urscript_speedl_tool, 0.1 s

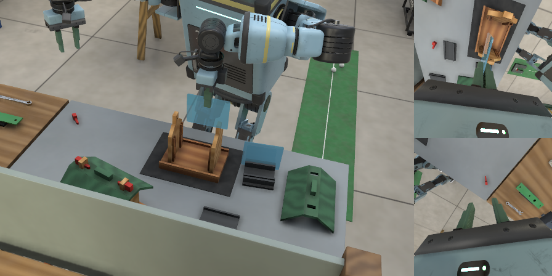R -392 720 1245, 0 100 -1, -83 0 -56, 40. L 51 738 1008, 2 100 0, 26 0 97, 2. Base. Camera 1022, 4 65 76, 100 -6 0

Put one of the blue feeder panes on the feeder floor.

speedl(in_tool([0.000, 0.000, 0.000, 0.00, 0.00, 0.00]), a=5) # right
rq_move(163) # right
speedl(in_tool([0.096, -0.003, 0.111, 0.00, 0.00, 0.00]), a=5) # left
rq_move(255) # left
set_base([0.000, 0.000, 0.00])
